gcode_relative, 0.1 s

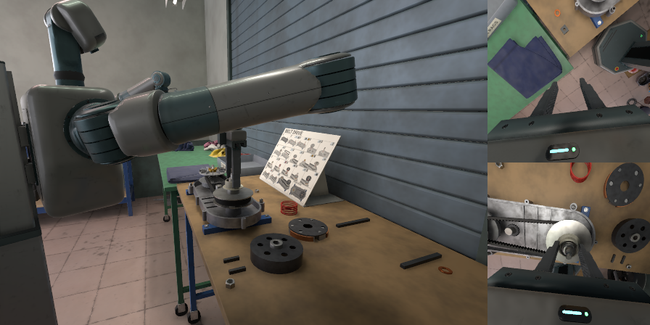R 431 -191 959, 0 0 -100, -39 -92 0, 49. L 487 380 1065, 0 0 -100, -80 -60 0, 56. Base. Camera -73 -775 1188, 67 71 -21, 73 -69 -1

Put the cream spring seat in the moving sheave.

T1 G91 G1 X-0.4 Y-0.4 Z-3.5 A0.0 B0.0 C0.0 S38.8
